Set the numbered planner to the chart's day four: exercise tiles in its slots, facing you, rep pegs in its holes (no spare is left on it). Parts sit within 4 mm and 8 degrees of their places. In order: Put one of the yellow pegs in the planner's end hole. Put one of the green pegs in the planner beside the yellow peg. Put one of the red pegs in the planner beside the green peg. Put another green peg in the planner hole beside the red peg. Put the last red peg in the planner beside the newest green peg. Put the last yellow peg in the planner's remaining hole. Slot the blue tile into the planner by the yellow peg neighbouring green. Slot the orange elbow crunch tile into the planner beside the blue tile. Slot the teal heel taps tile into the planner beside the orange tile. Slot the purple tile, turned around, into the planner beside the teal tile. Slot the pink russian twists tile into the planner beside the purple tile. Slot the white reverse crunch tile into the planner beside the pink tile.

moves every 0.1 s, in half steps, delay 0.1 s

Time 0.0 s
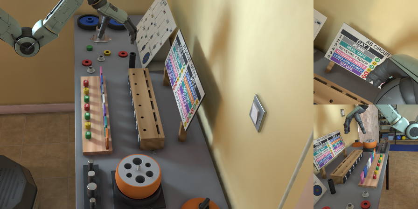C539 R475723643500600500600500500115t519487648i527625649m505626650r484626645e385726622

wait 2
Ri501500500m501500500r500488501
Ri502500500m502500500r500451492
Ri503500500m502500500r502430465
Rm502500500r503439438
Rr504471444
hold
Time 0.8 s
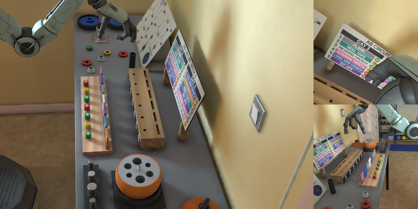C539 R475723643500600500600500500115t519487648i530625649m507626650r485555612e385726622

hold
hold
Rr500500499
Re496496500
R500502500e492492497
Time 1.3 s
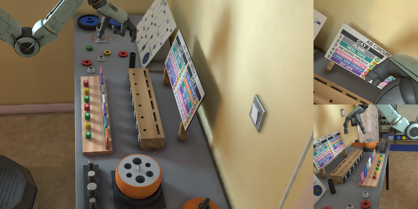C539 R475723643500600500600500500115t519487647i530625649m508626650r487548580e385726622

Re488490497
Re485486496
Re482482495
Re480480496
Re480478496
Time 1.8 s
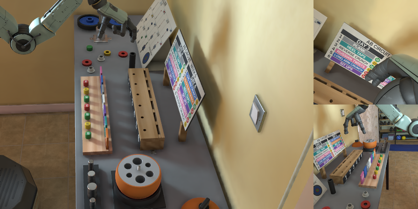C539 R475724643500600500600500500115t519487647i530625649m508626650r487548580e382722621

Re480476494
Re480474494
Re480476496
Re482476495
Re485476496
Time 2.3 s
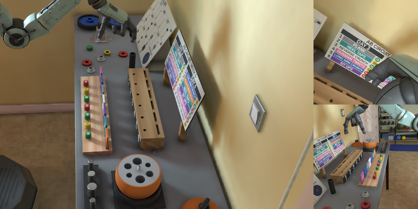C539 R475724643500600500600500500115t519487647i530625649m508626650r487548580e376715620

R500500500e485480496
R500498500e489484496
Re492486497
hold
hold
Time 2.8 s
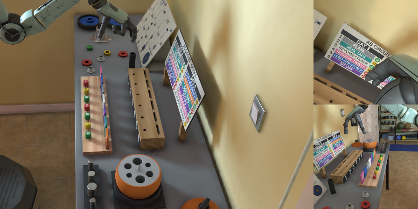C539 R475723643500600500600500500115t519487647i530625649m508626650r487548580e373710619

hold
hold
R487504501t500501501i500496501m500499500
R475512503500498500500t500505501i500493501m500495500
R457524506500496500500t500508501i500490501m500492500
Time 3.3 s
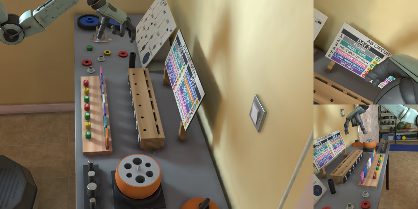C539 R473725643500600500600500501115t519487648i530623650m508625650r487548580e372710619

R442532508499496498500t500510501i500490500m500490500
R427540509499494498500t500510501i500490500m500489500
R419546510502494499500i500490499m500489500
R415548512502494499500t500505499i500490500m500489500
R415548512500494500500t500503498i500489500m500489500
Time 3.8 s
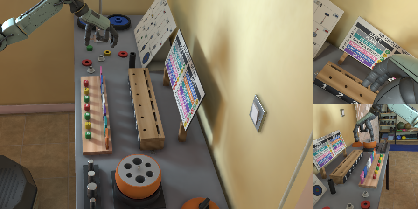C539 R454735646502600500600498505087t519501650i530606650m508609650r487548580e355719616

R415550510500494500500t500506499i501489500m500489500
R415550512500492500500t500509500i500489500m500489500
R417548511500492500500t500510500i500489500m500489500
R419546510500494500500t500511500i500495500m500489500
R425544509500494500500t500510500i500495500m500495500
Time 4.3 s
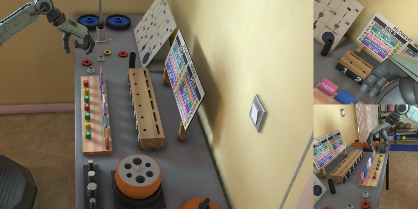C539 R431749649503600500599497512059t519512649i530589650m508592650r487548580e329725609

R436538509t500511500m500496500
R454526505500496500500t500500499i500499500m500499500
R471518504t500507499i500495499m500494499r500500499
R486508502t500501500i500499500m500499500r499500500
Rt500505500
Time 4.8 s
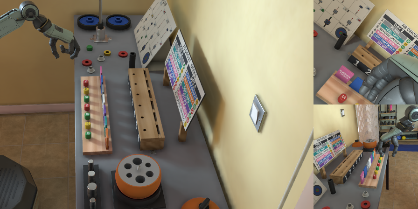C539 R417757650504600500599496516043t519522648i531584650m508584649r487548579e314725601

Ri500501500m501500500
Rt501512498i500495499m500495498r500500498
Rt500501500i500501500m500501500r501500500 B501500500
Rt500500501 B509500500
Rt499496501 B522500500
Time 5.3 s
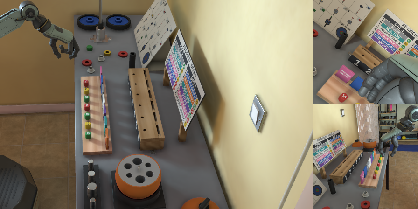C539 R417756650503600500599497516035t520530648i531583650m508584649r487548579e314725601

B535500499
B542500499
B543500499
B536500499
B524500499
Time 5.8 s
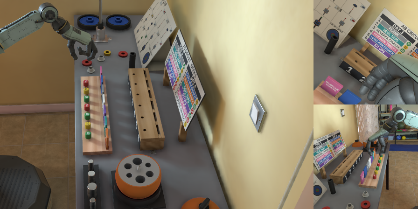C539 R439757650503600500599497515040t519527649i531585650m508586650r487548580e333725601

R491496500
hold
hold
hold
hold
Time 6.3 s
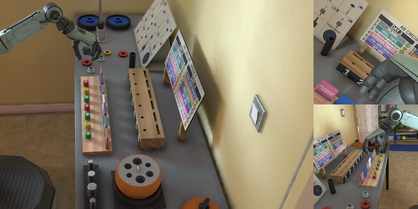C539 R441756650504600500599497515040t519527649i531585650m508586650r487548580e339725601

hold
hold
hold
R498512495
R500528489
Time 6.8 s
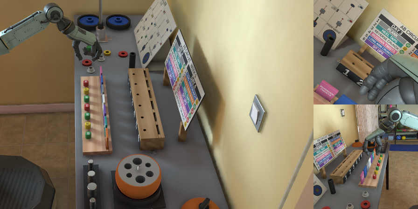C539 R442757650503600500599497515040t519527649i531585650m508586650r487548580e339725601

R500548485
R497564479
R495580474
R495588474
R495586478
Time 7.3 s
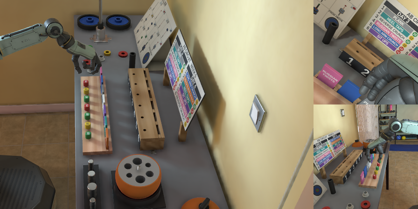C539 R441774644503600500599497515040t519527649i531586650m508586650r487548580e333725599

R498574486
R500554491
R499534498
R498516501
hold
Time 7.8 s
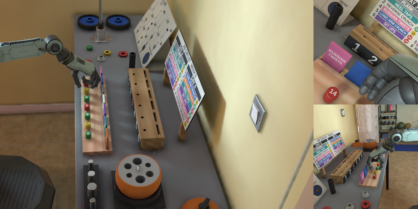C539 R441790642503600500599497515040t519527649i531586650m508586650r487548580e331724599

hold
hold
R502510499502498499500t500504500i500497500m500497500
R504520498t500505500i500495500m500495500
R504524498500500500500t500505500
R502524499t500504500i500495500m500495500
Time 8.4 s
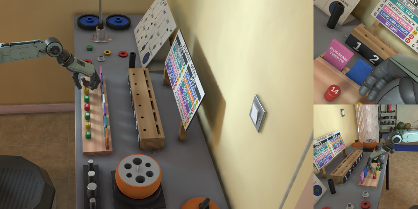C539 R441792642503600501599496516035t519530649i531583650m508584650r487548580e331724599

R500520500t500504500i500495500m500495500
R500510500i500495500m500495500
R500504500t500504500i500495500m500495500
Rt500504500i500495500m500495500
Rt500504500i500495500m500495500
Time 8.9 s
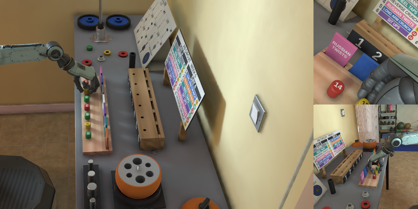C539 R441796641504600501599496516022t520535649i531576650m508576650r487548580e332724599

Rt500499500i500500499m500495500
Rt500504499i500498499m500499499
Rt501512497i499495499m500497498r500500497
Rt502519495i499492498m500495497r500500496
R500498500t501514496i499493498m500495498
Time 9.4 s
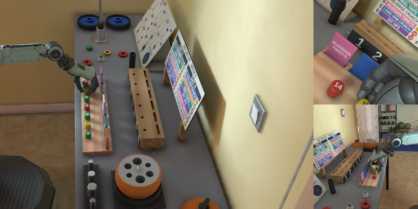C539 R441796641504600501599496516018t520536649i531573650m508573650r487548579e332724599

R500488500t501513496i499492497m500493497r500500496
R500476500t501513496
R500462500t501514496r500500497
R503446501t501515496i498492498r500501497
R515428509r500501497
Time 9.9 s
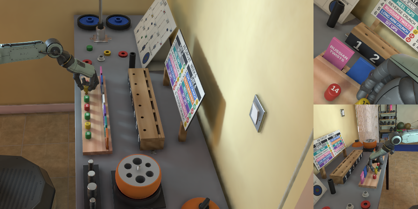C539 R441791641504600501599496516016t520538648i531573650m509573649r487548573e331724599

R530420517t502516495i498491497m499493497r500501497
R554432528t502518495i498490497m499492497r500501497
R576452538m499491497
R589474548t502519494r499501498
R593490550r499502499
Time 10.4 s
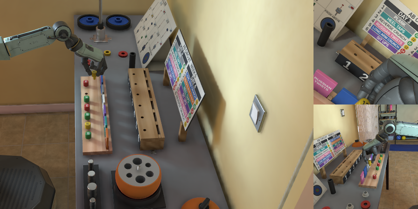C539 R453773647504600501599496516016t520538648i530573650m508572649r487550569e343725604

R592496549
R592498549
R594500548
R591500547
R584504546
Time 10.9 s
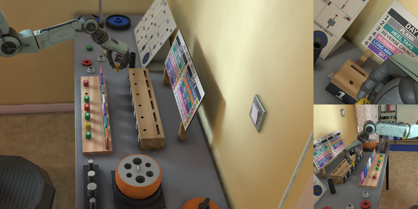C539 R478772661503600500599497516016t520538648i530573650m508572650r486552568e370722616

R573510540
R549516526
R525518513
R508514503
hold
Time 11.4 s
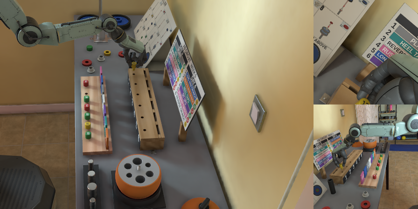C539 R495775671503600500599497516016t520538648i530573650m508572650r486552568e387714624

hold
Ri499489496
R500502500
R499510498501498497500
R497516499503498497500
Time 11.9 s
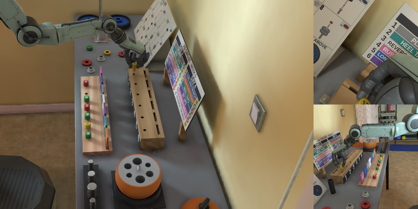C539 R496776671504600501599496516015t520538648i531572650m508572650r486552568e387714624

R497520499504498498500
R499518498
R502516499
R500516500
R500518500
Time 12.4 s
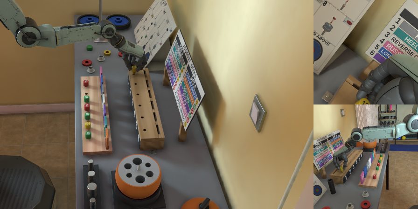C539 R495781670505600503598495517015t520538648i531572650m508572650r486552568e386715623

R500520500
R500516500
R500510500
R500506500
R500502500
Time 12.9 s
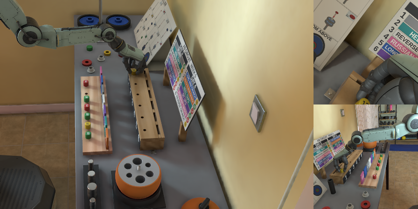C539 R495785670505600503598495517015t520538648i531572650m508572650r486552568e387714624

hold
hold
Rt501509497i499495498m500496498
Rt500499500i500499500m500499500
Ri500501500m500501500
hold
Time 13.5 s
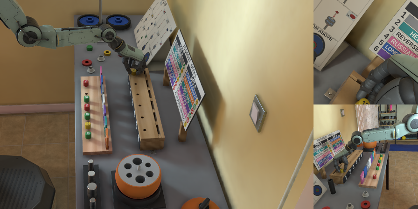C539 R495785670505600503598495517018t519536648i532573650m508573650r486552568e387714624

Rt500500499i500501500m500501500
Rt500499500i500501500m500502500
Rt500495500i500506500m500506500r500500501
Rt500491501i499510500m500511500r500498505
Rt500491500i499511500m500510500r500499506
Rt500495500i499507500r500499506
Rr500499506
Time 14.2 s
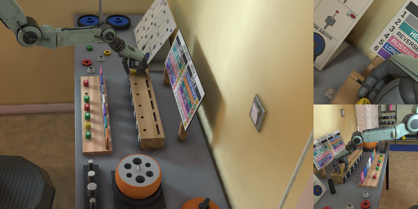C539 R495786670505600503598495517036t519528649i531583650m508583650r486551572e387714624

Rr501498505
Rr501498504
hold
R500494500
R500482500r500500501
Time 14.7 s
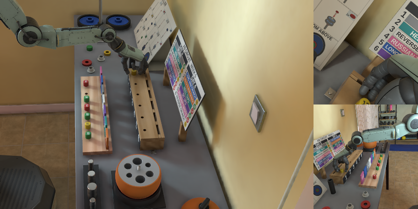C539 R495786670505600503598495517041t519526649i530586650m508586650r487548579e387714624

R494468496
R486456489
R467458471
R439474448
R420490435
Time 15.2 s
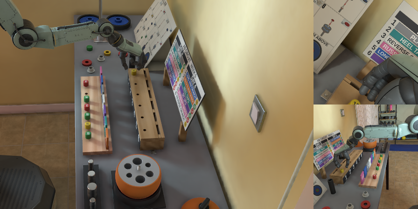C539 R492777667505600503598494517041t519526649i530586650m508586650r487548580e381717621

R416498430498502501500
R416502430
R416506430
R416506430497500503500
R416504430
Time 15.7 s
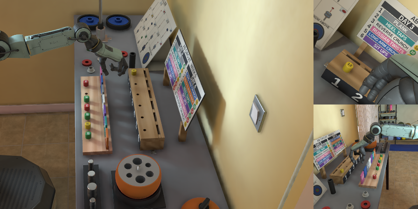C539 R469775648506600502598494516041t519526649i530586650m508586650r487548580e356725609

R416508430
R416516430499502503500
R429532440
R451556460
R472564477
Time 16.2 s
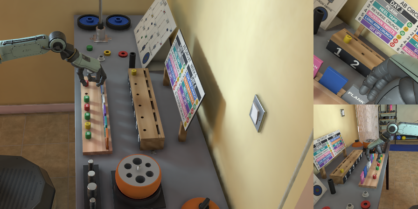C539 R447779630504600501599495516041t519526649i530586650m508586650r487548580e331724602

R489552490
R497530499
R500510500
hold
R500500500
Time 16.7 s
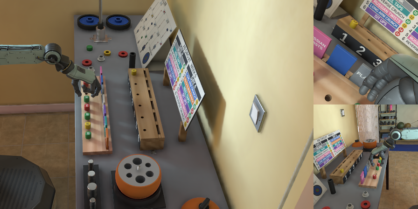C539 R443790627504600501599496516041t519526649i530586650m508586650r487548580e328724601

hold
R502504499t500503500i500496500m500496500
R502514499t500505500i500495500m500495500
R500522500i500495500m500495500
R500526500t500504500i500495500m500495500
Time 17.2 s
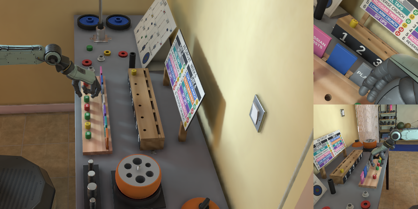C539 R444792627504600501599496516035t519529649i530583650m508583650r487548580e328724602

R500520500t500504500i500495500m500495500
R500514500t500504500i500495500m500495500
R500508500t500504500i500495500m500495500
Rt500504500i500495500m500495500
Rt500504500i500494500m500495500
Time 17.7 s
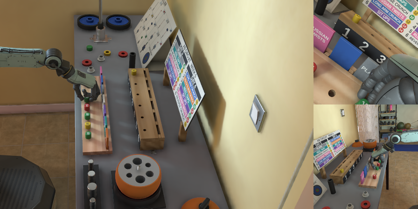C539 R444796627504600501599496516022t520535649i530576650m508575650r487548580e329724602

Rt500499500i500499500m500494500
Rt500507498i500497498m500497498r500500499
Rt501515496i499494498m500495497r500500497
Rt502519495i499493498m500495497r500500496
Rt501514496i499494498m500495497
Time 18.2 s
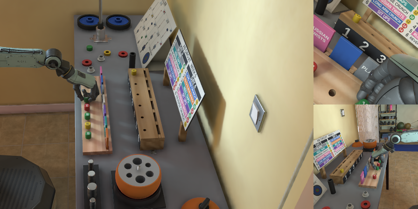C539 R443797627504600501599496516017t520536649i531573650m508572650r487548579e329724602

R500494500i499493498m500494498r500500496
R500484500
R500470500r500500497
R500454500i498492498m499493497r500501497
R508438503
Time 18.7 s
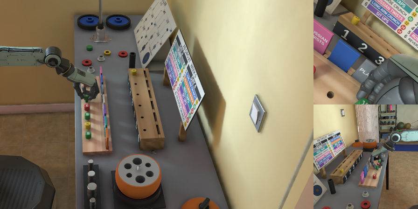C539 R444793627504600501599496516016t520537648i531573650m508572650r487548573e328724602

R522422510t501515496i498492497m499492496r500501497
R543422518t502517495i499491497r500501497
R568440529t502519494i499490496m500492496
R584462537r499501498
R592484540i498491497r499502499
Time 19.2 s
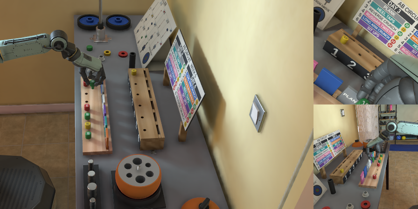C539 R453774631504600501599496516016t520537648i531572650m508571649r487550569e337725603

R595494541m500492497
R595498541
R595498541
R595498541
R592502538
